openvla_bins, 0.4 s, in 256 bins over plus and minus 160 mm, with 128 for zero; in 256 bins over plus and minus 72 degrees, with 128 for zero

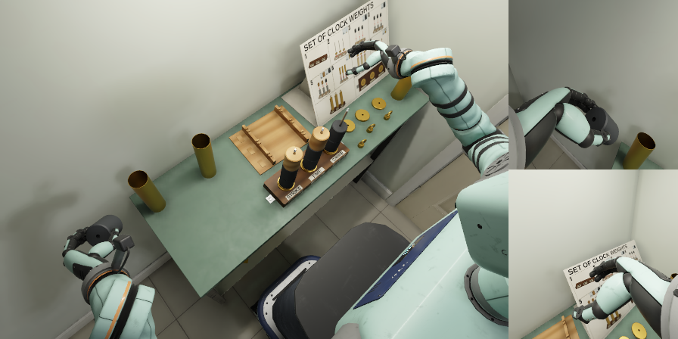R 251 -278 760, -75 12 65, 25 -86 45, 58, tips 12 4 104, 20 75 106, 5 75 105. L -285 119 544, -8 -38 92, 100 -7 6, 37, tips 13 -14 104, 20 -62 105, 5 -64 105. Base. Camera 866, 2 -46 -89

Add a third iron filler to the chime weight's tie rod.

127 128 128 128 128 128 184 128 128 128 128 128 128 128 128 128 128 128 128 128 128 128 69 128 128 128 128 128 128 128 128 128 128 84 128
